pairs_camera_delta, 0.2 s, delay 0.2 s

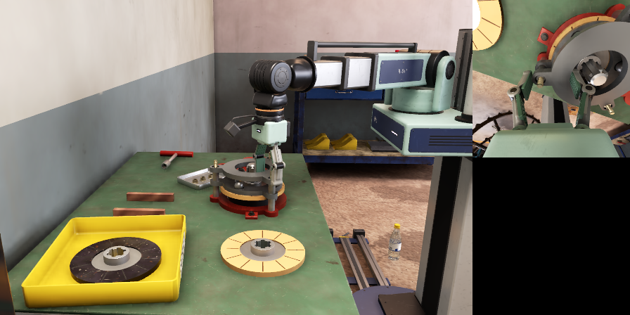R 74 42 949, 0 96 29, -45 -26 85, 63. Base. Camera 401, 0 -96 -28

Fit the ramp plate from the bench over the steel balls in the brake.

position x=+1 y=+9 z=+3 rotation rx=+1.2 ry=-0.2 rz=+0.6 grip=-10 | base forward=+0 left=+0 turn_left=+0.0
